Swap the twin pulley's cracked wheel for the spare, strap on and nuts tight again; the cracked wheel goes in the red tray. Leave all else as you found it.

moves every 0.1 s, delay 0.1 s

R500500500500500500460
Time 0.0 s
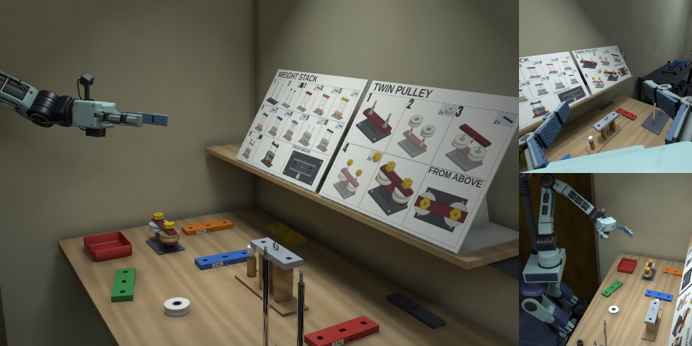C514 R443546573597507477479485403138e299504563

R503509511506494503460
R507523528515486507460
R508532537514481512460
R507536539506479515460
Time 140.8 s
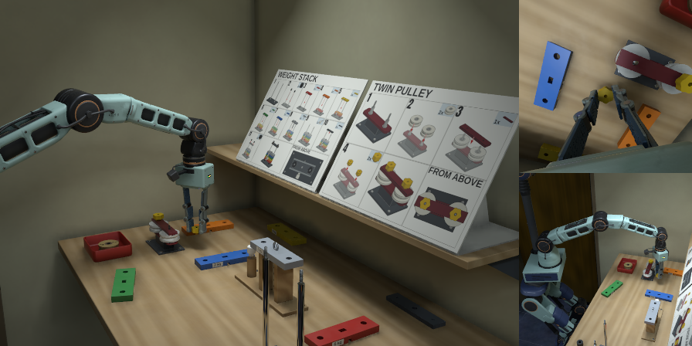C514 R456632640500600501403500523029e397540577

R494487499499446500500
R492488499500446500500
R491490498500447500500
R490490498500447500500
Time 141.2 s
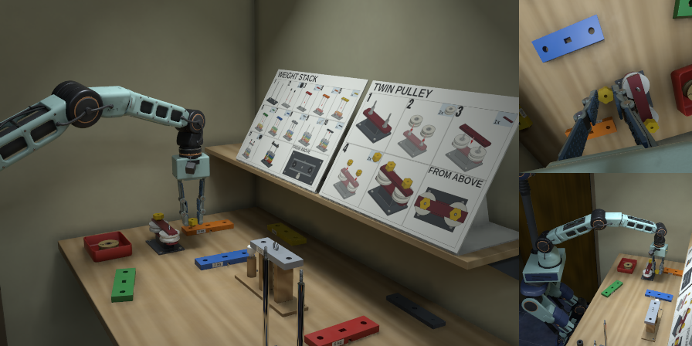C514 R453626640500600500417500445029e398535573

R489492498500447500500
R488493498500447500500
R486495498500447500500
R485496497500446500500
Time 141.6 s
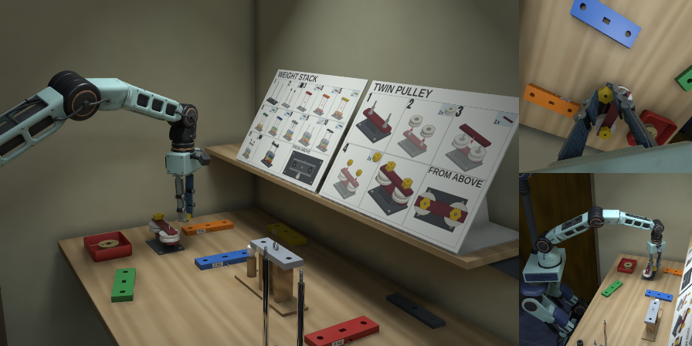C514 R448623639500600500472500404029e398531570

R484497496500447501500
R483498497500447501500
R482500497500446500500
R485503498500458500500e504497489
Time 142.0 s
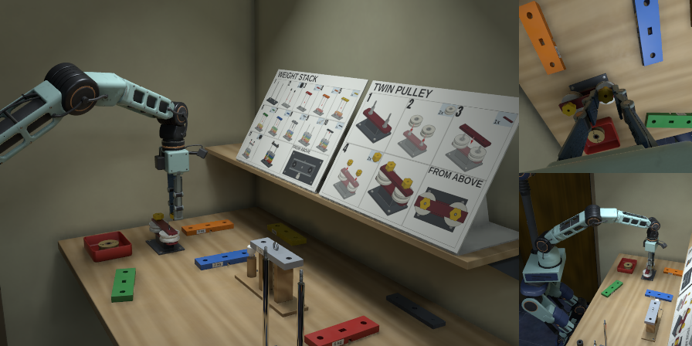C514 R440622637500600500560500420029e399526563

R493506499500481501500e504502494
R499507499500495501500e503503498
Re502502499
hold
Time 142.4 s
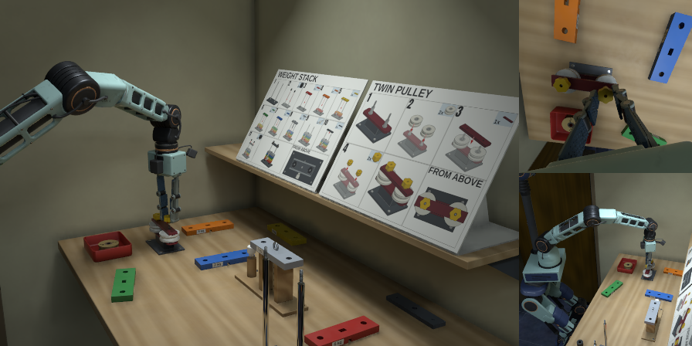C514 R438624637499600500580500440029e400527562

hold
hold
R499501500
R499502501500500499500
R500503501
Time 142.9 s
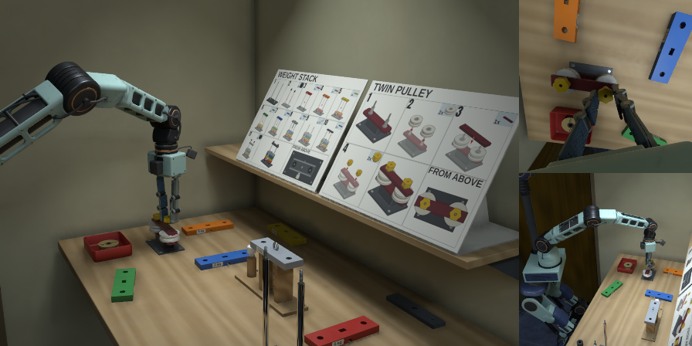C514 R437624637500600500580500440029e400527562

R500504500
R500505500
R500506500
R500506500
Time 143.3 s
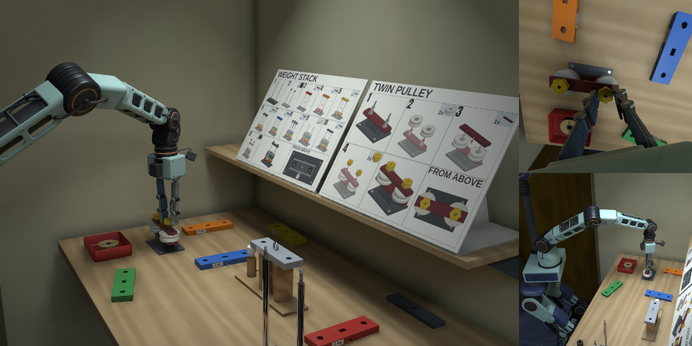C514 R437627637500600500580500440029e401528562

R500505500
R500503500
hold
hold
R500501500500524500500
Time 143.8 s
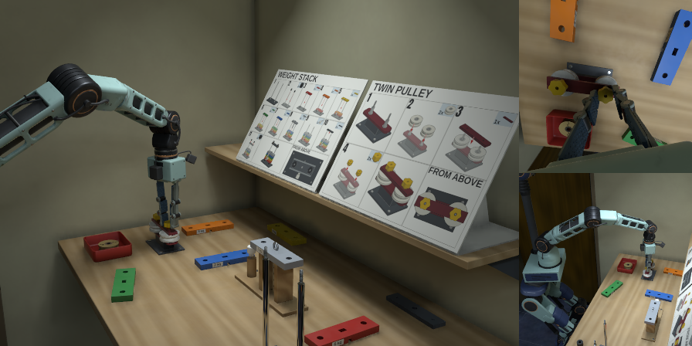C514 R437628637500600500580500440029e401528562

R500501500500548500500
R500501500500557500500
R500502500500557500500
R500502500500557500500
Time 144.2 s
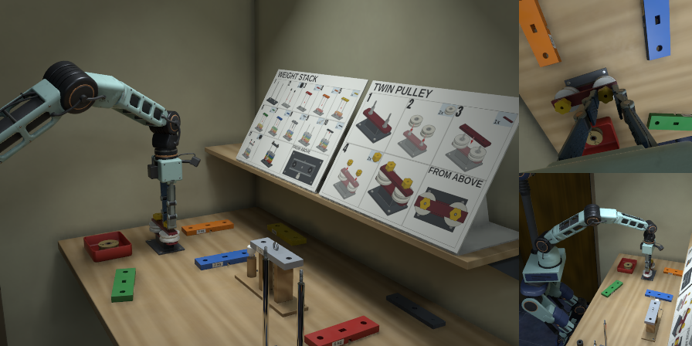C514 R437628637500600500524500403029e397526566

R500502499500556500500
R499502499501556500500
R499502499501556500500
R499502500500557500500
